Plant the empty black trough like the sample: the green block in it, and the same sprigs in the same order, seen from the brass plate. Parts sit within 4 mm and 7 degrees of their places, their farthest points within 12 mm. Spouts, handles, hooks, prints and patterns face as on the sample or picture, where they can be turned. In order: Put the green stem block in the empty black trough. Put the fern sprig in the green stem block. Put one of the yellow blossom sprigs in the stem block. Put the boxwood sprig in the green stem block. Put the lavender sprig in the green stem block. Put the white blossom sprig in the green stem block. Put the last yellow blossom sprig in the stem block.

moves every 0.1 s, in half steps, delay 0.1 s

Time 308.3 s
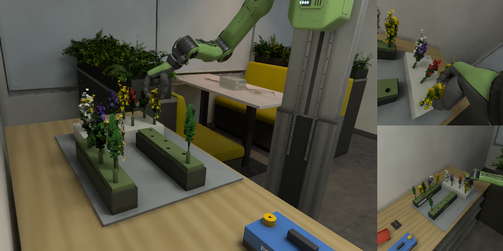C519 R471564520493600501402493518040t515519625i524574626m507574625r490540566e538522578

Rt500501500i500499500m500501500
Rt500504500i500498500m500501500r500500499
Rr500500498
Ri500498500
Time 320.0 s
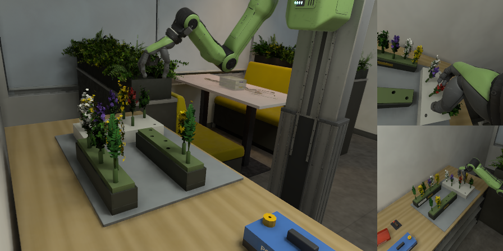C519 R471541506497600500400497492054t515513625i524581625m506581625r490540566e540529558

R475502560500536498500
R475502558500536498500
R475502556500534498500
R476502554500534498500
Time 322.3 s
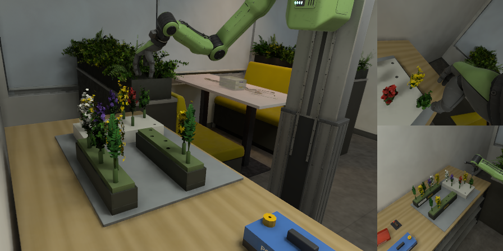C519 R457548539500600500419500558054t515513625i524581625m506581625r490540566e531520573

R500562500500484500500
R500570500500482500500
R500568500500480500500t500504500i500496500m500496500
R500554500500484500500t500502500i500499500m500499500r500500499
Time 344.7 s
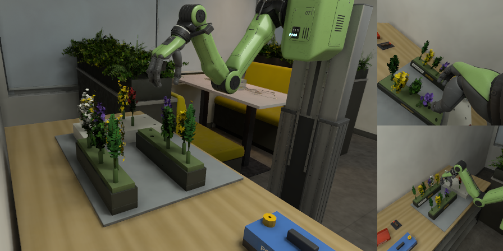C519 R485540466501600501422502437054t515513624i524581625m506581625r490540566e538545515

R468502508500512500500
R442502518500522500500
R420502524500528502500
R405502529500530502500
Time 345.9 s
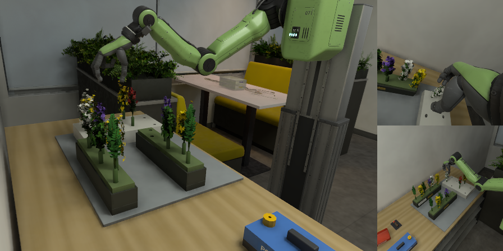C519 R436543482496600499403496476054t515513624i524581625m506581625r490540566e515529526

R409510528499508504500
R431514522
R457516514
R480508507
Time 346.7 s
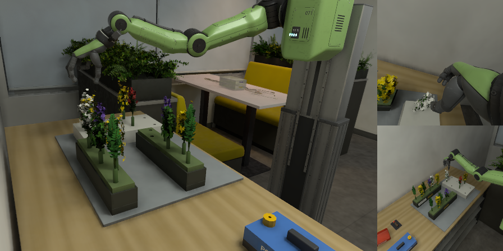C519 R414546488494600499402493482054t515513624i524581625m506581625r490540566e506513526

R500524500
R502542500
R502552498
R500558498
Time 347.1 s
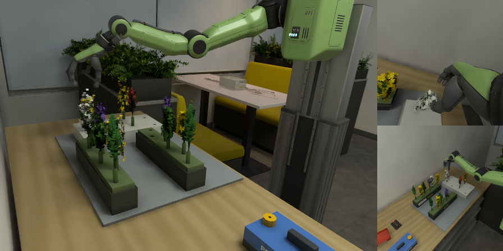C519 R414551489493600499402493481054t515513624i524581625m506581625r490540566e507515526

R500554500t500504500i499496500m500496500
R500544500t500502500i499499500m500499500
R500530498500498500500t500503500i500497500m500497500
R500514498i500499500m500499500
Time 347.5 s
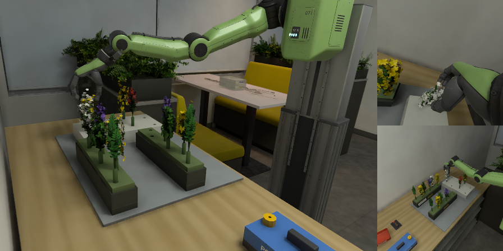C519 R415562489494600499402494481049t515515625i523579625m506579625r490540566e508517526

Rr500500499
Rt500502500m500499500r500501500
Ri500499500r500500499
Rt500505500i500495500m500495500r500500501
hold
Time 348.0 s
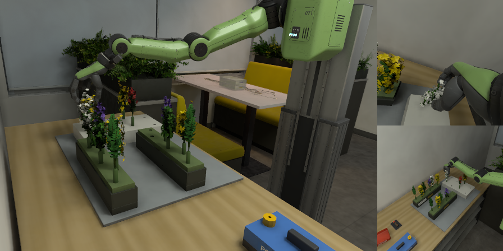C519 R415564488494600499402494480045t515517625i524577625m506577625r490540565e508517526

Rt500505500i500496500m500495500
Rt500499500i500501500m500495500
Rt500501500i500499500m500499500
Rt500502499r500500499
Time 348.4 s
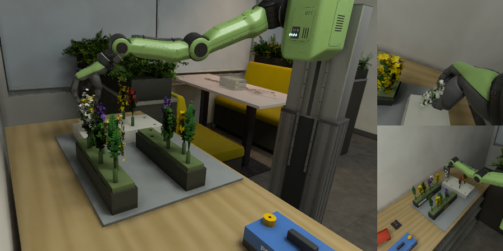C519 R415564488494600499402494480040t515519625i524574625m506572626r490540566e508517526

Rt500504499r500500498
hold
hold
R500482500t500502500
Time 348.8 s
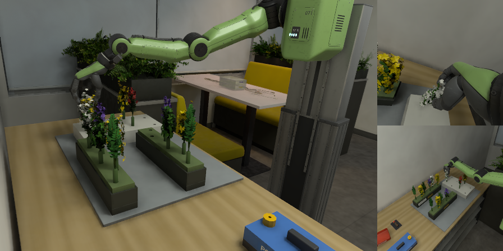C519 R414564489494600499402494480039t515520624i524574625m506573626r490540564e508517526

R500464500500502500500
R500446500r500500499
R504434499500502500500
R515422497m500499499
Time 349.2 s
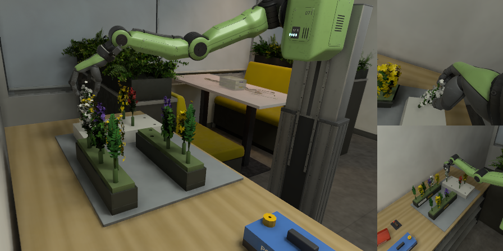C519 R414556489494600499402494481039t515520624i524574625m506573626r490540564e508516526

R532420494
R561432491
R586450485500498500500
R601466482500494500500
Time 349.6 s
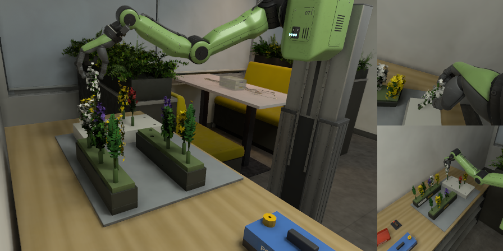C519 R424541487493600499402493482038t515520624i524574625m506573625r490540563e509520527

R605474481500490498500i500499500
R606480479500488498500
R606482479500486498500
R608484479500482498500
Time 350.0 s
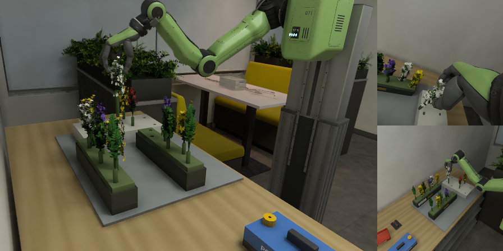C519 R446535483493600498404492475038t515520624i524574625m506573625r490540563e516532528

R606488479500480498500
R595502483500480498500
R576516486500484498500
R547522490500490498500
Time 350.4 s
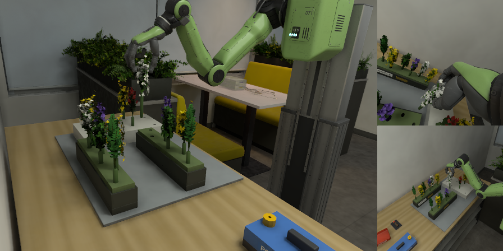C519 R466533479493600497408492462038t515520624i524574625m506573625r490540563e525540526

R520520493500494498500
R505512495
hold
hold
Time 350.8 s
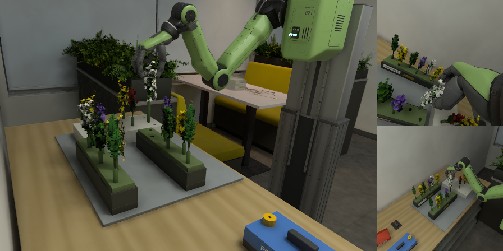C519 R471537478494600497409493459038t515521624i524574625m506573625r490540563e529544526

R500500500
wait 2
R505504493498500498500
R513510486496498497500
R513524484494500497500
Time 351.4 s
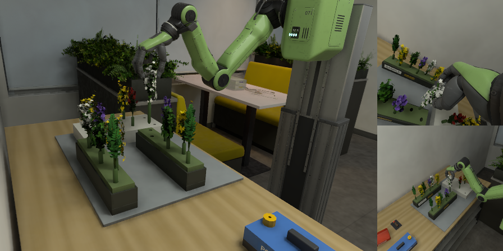C519 R471537477495600496409494459038t515521624i524574625m506573625r490540563e530544526

R510536488494502497500
R507540493496502497500
R502536498
R500526500
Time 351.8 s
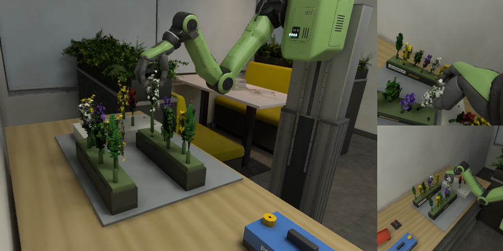C519 R473545475497600493409494459038t515521624i524573625m506573625r490540563e534548526

R500518500
R500510500
hold
hold
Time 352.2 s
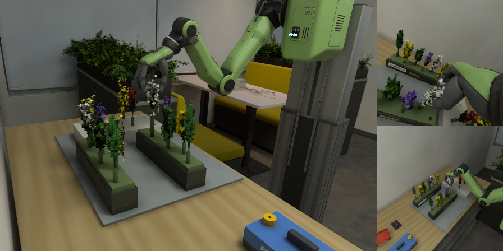C519 R473548475497600493409494459038t515521624i524573625m506573625r490540563e536549528

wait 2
R502506498t500506500i500497500m500497500
R502514498t501513498i499493499m500494499r500501498
R500528500500500500500t501519496i499490498m500491498r500500497
R500544500t501518495m500491497r500500497
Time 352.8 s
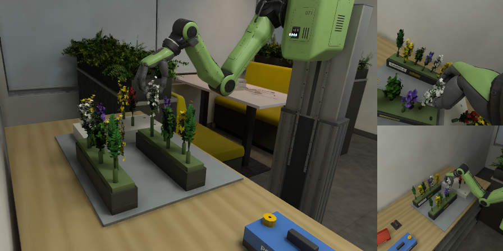C519 R473549475496600493409494459035t515523624i524573625m506572625r490541563e536550528

R500554500t501519495i499489497m500490497r500500497
R500558500i499489498r500501497
R500550500500498500500t501516496
R500540500
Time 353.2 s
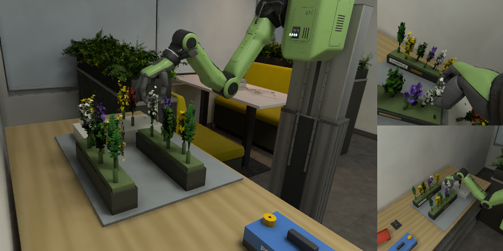C519 R473558475496600492409494459029t516526624i524570625m506569624r490541558e540553531

R500526502t501516496i499492498r500501498
hold
hold
hold
R498506500t500508498i500496499m500497499
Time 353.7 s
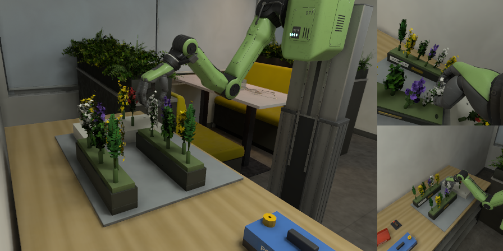C519 R473561475495600492409493458026t516527623i523568624m506568624r490542556e542554532

R498500500t500499500i500500501m500500501
Rt500498500i500502500m500502500
R500500500t500498500i500503500m500503500
R500490502t500497500i500504500m500504500
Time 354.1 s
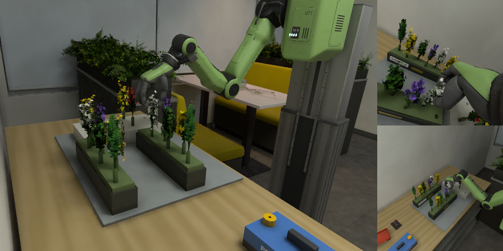C519 R473561475496600493409493458031t516524624i523570625m506570624r490542556e541554532

R500474500500502500500t500494500i500506500m500506500r500499503
R498452500t500493501m500505501r500499505
R500436500r500499505
R500432498504496501500t500494501i500505501m500506501r500499506
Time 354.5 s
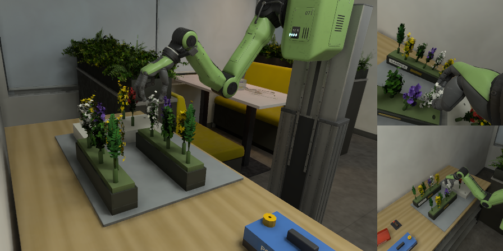C519 R473554475496600493409493459043t515518624i523576625m506576625r490541560e539553531

R500436498508490503500r500499505
R500450498508490503500t500497500
R500466498506494501500
R500484500i500501500r500500501
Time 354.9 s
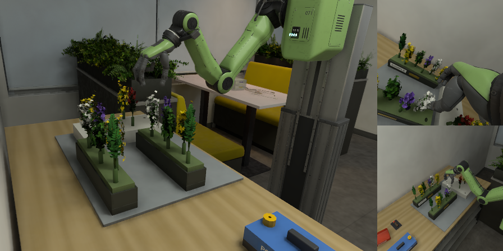C519 R473542475495600497411494454053t515513625i523580626m506581625r490540565e534547526

Rt500499500
R502500500500500502500
hold
R500500500500500500500
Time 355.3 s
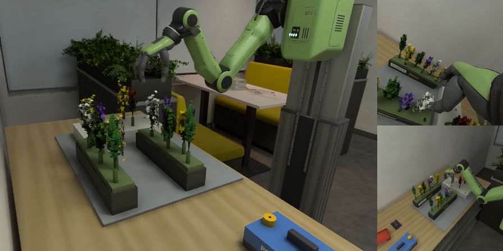C519 R473540475494600497412494453054t515512625i523581626m506581625r490540566e533546525

hold
R500492500e500492500
R500478500e500478500
R500462500e500464500
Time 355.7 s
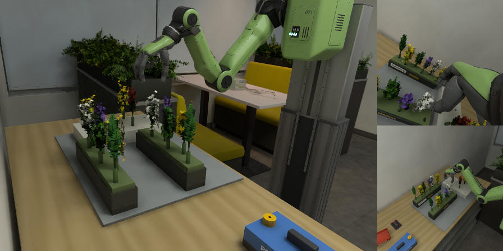C519 R473539475495600497412494453054t515512625i523581626m506581625r490540566e533545525

R502450500e496454497
R502444500e495452495
R500452498e496456497
R498460498e500460500
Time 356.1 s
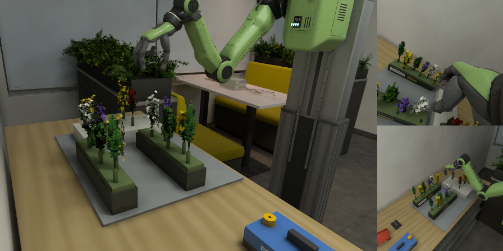C519 R473528475494600497412494453054t515512625i523581626m506581625r490540566e532536524

R500464500e502460502
R500460500e502460502
R500458500e500458500
R500460500e500460500
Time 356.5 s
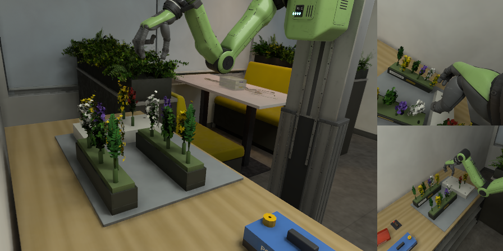C519 R473520475495600497412494453054t515512625i523581626m506581625r490540566e532528524

R500468500e504464503
R500482500e507476505
hold
hold
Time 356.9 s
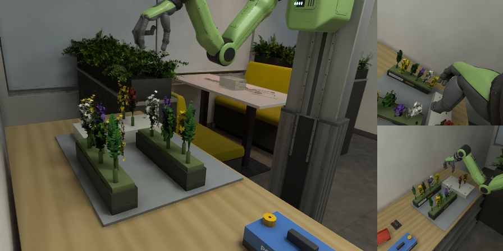C519 R473514475495600497412494453054t515512625i523581626m506581625r490540566e532520524

hold
hold
R500500502
R494506509500504500500
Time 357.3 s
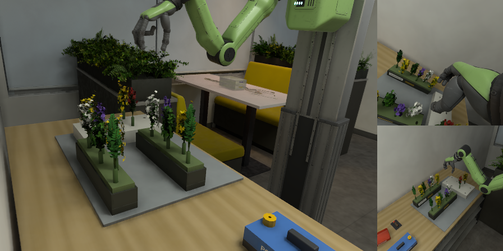C519 R473515475495600497412494453054t515512625i523581626m506581625r490540566e533520525

R488516520500510500500
R475530538500518500500
R464540554500524500500
R457546565500528500500
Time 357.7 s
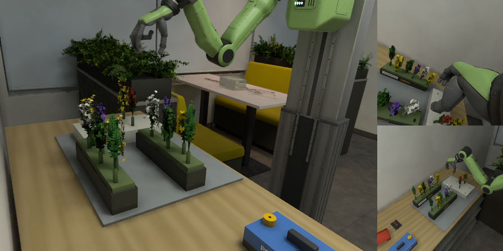C519 R469519481494600498408494462054t515512625i523581626m506581625r490540566e532521529

R454546571500532498500
R452546572500534498500
R452542572500534498500
R452538571501534496500
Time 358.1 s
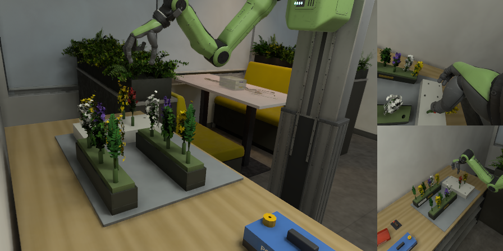C519 R460529496495600499401495485054t515512625i523581626m506581625r490540566e530523542

R453534569501534496500
R453530569501534496500
R454530571501534496500
R454528571500532498500
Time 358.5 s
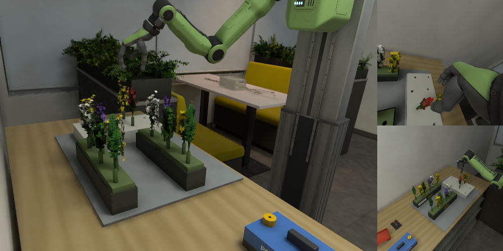C519 R450537511499600500401499510054t515512625i523581626m506581625r490540566e527520552

R454526573500532498500
R454524573500532498500
R457522567500528500500
R468520551500520500500
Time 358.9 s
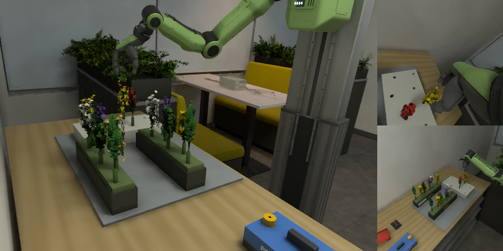C519 R440543526501600500406501534054t515512625i523581626m506581625r490540566e522516558

R479516535500512500500
R491508517
R499502506
hold
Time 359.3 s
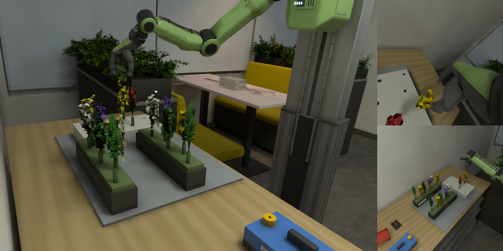C519 R436546532501600500409501541054t515512625i523581626m506581625r490540566e521514560

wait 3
R500498500
R500498500500500500500
hold
hold
R500510500
R500524500500498502500
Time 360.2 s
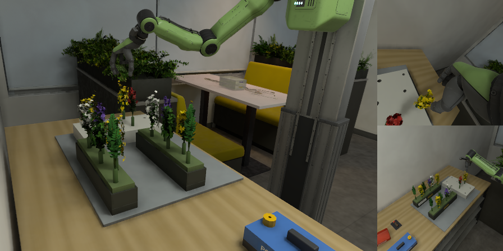C519 R436545532501600500409500541054t515512625i523581626m506581625r490540566e521514560

R502544498500494502500
R502556498500492500500
R500560500500492500500
R500556500500492500500t500504500i500496500m500496500
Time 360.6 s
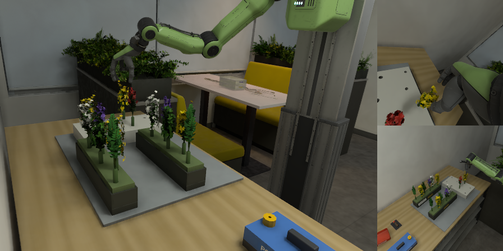C519 R437554532500600500407500538054t515512625i523581626m506581625r490540566e523517561

R502546500500492500500t500502500i500499500m500499500r500500499
R500530498t500503500i500497500m500497500r499500500
R500514500500498502500m500499500r500500499
hold
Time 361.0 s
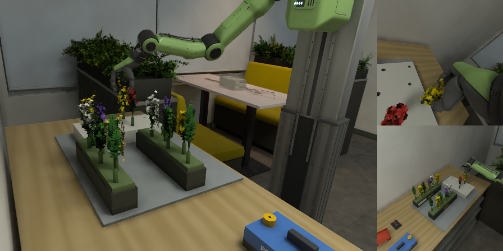C519 R436564532500600500406500533050t515515625i523579626m506579625r490540566e525519560

R500500500500500500500t500502500i500498500m500499500r501500500
Rt500504500i500495500m500496500r500500501
Rt500505500i500494500m500495500
Rt500505500i500494500m500495500
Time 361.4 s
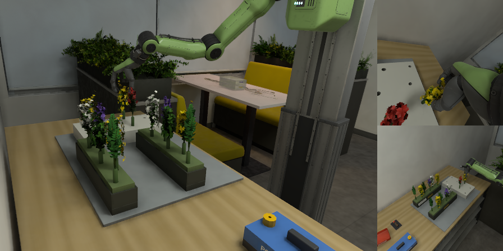C519 R436564532500600500405500532044t515517625i523576626m506577625r490540566e525519560

Rt500500499i500498500m500495500
Rm500495500
Rm500498500
Rt500504500i500497499m500501500r500500499
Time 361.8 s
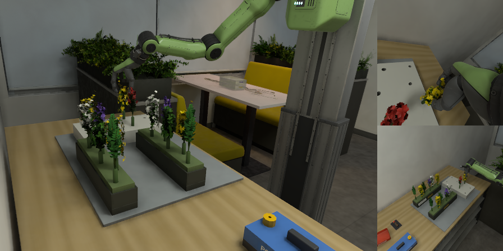C519 R436564532500600500405500532039t515518624i524572626m506571625r490540566e525519560

hold
Rr500500498
Rm500499500
Rt500502500
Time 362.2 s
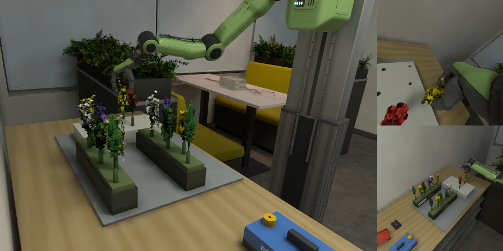C519 R436564532500600500405500532038t515519624i524572625m506572626r490540565e525519560

R500496500
R500482498500502500500
R500464498500506500500
R500446500500508500500
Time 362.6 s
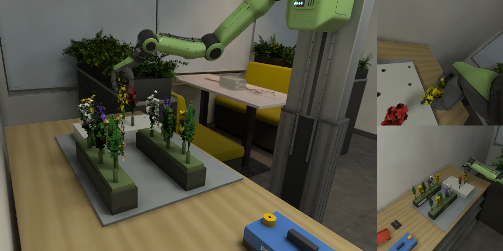C519 R436562532500600500406500534038t515519625i524571625m506571626r490540564e525518560

R502434500500510500500
R514424499500512500500
R533418498500514500500
R552418493500512500500
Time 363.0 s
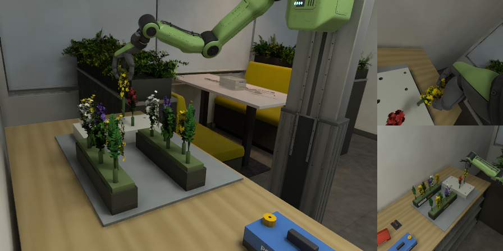C519 R438547532500600500409500541037t515519625i524571625m506571626r490540564e523516561

R569424488
R578436474500496498500t501502500
R579450458500484498500
R563470445500472498500
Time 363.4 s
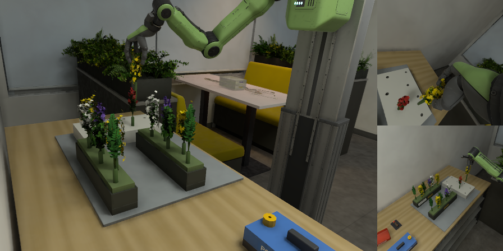C519 R453532528499600500409499542037t515519625i524571625m506571626r490540564e524517564

R546486437500464498500
R535494433500462498500
R527498432500462498500
R523502429500462500500
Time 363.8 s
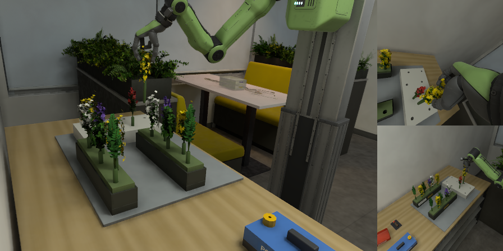C519 R462528515500600500402500518037t516519625i524571625m506571626r490540564e527521558

R523504429500462500500
R522508427500464500500
R522514425498464500500
R519524430498468500500
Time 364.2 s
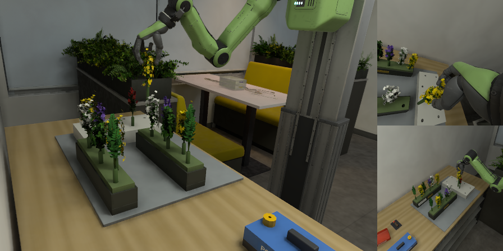C519 R467530500500600500400500490037t516519625i524571625m506571626r490540564e531524548

R516530444500472500500
R510528465500482500500t500503499i500498500
R507522485
R503512496
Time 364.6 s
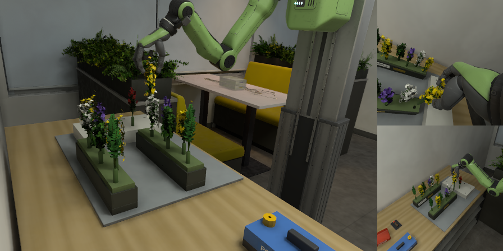C519 R469535490500600500404500474036t516520624i524571625m506571626r490540564e536527541

Rt500502500
R500500498500500500500
hold
hold
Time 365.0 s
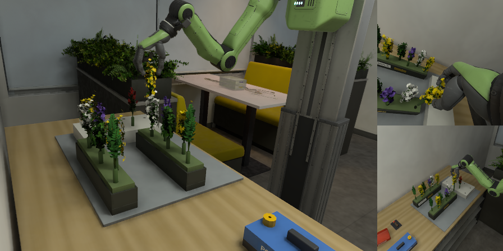C519 R469536490500600500404500473036t515520624i524571625m506571626r490540564e537527541

hold
R502510502502498500500
R502522500502496500500
R502534498502492500500
R503538496504490503500
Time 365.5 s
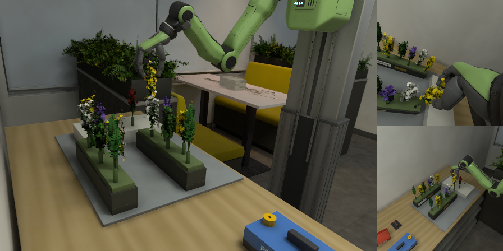C519 R469539490500600501404500472036t515520624i524571625m506571626r490540564e538528541

R503534496
R502528498500496500500
R500520500
R500514500
